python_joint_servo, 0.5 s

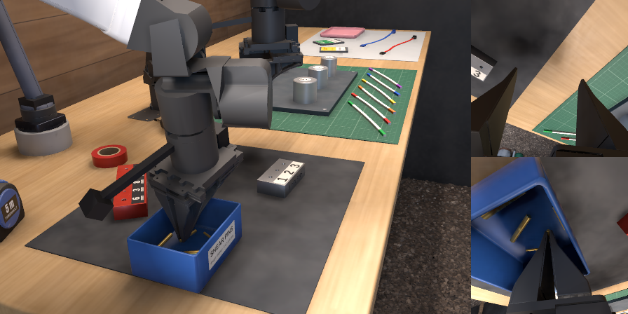R joints 21 37 77 65 74 -61, 441 -148 869, -8 26 -96, -99 12 12, 3. L joints 20 19 85 75 91 50, 364 158 960, 3 0 -100, -51 86 -1, 75. Camera 751 -533 1190, -47 78 -41, 87 50 -3
right.servo_j([0.360, 0.650, 1.350, 1.128, 1.299, -1.070])
right.gripper.move(0.003)
left.servo_j([0.342, 0.324, 1.486, 1.306, 1.581, 0.875])
left.gripper.move(0.075)

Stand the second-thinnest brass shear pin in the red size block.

right.servo_j([0.407, 0.588, 1.270, 1.246, 1.426, -0.921])
right.gripper.move(0.004)
